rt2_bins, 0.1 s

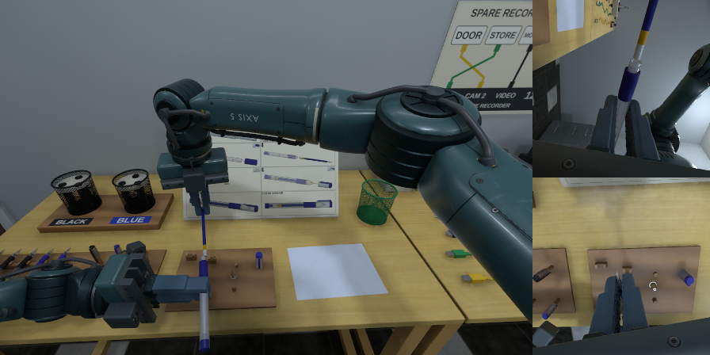R 491 109 135, 8 2 -100, 19 -98 0, 5. L 328 84 117, -1 -100 -1, -9 -1 100, 11. Base. Camera 119 -3 439, 84 -3 -54, -4 -100 0

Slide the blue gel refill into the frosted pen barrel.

0 129 128 128 128 128 128 245 128 128 128 128 128 129 255 128 128 128
